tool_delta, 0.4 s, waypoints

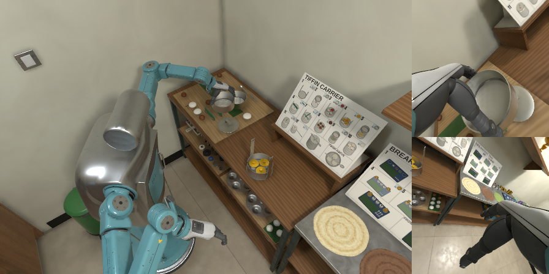R -78 895 324, 0 100 0, 100 0 -6, 96, tips 15 -12 123, 21 106 124, 4 106 125. L 11 999 1136, 1 100 -4, -90 -1 -43, 96, tips 15 24 117, 22 -117 118, 4 -115 120. Base. Camera 1947, -6 75 65, 100 9 0

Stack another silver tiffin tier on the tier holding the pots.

R500500500t500500500i500500500 L601498482500500502500t499477507i499518506m501512502 B500500500
